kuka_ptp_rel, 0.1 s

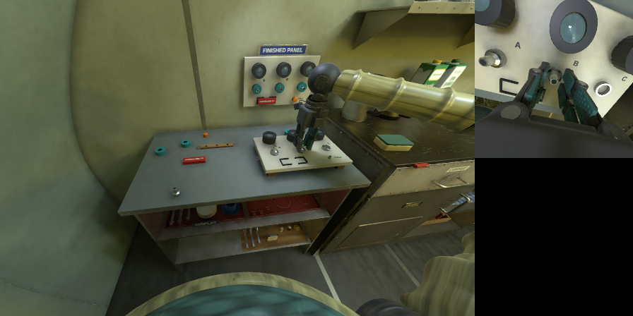R joints 125 66 72 118 -71 -96 50, 604 -336 82, 0 0 -100, 1 -100 0, 28. Torso joints 399. Base. Head -8 40. Camera 134 -13 437, 76 -11 -64, -14 -99 0

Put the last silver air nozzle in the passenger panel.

PTP_REL {A1 0.60, A2 -0.31, A3 0.16, A4 -0.30, A5 0.63, A6 -0.47, A7 0.08}
